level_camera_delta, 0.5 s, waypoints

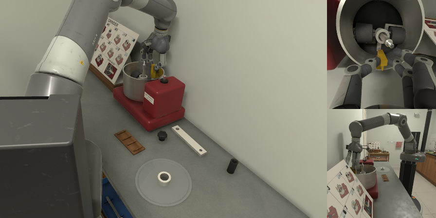R 11 474 1057, -6 98 19, -63 -18 75, 12, tips 0 -14 175, 30 39 178, 0 22 180, -30 126 155. Base. Camera 691, 7 57 82, 99 -12 0

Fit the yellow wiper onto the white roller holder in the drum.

R499528500500500500488t500496503i500500500m500486496r500500500 B500500500
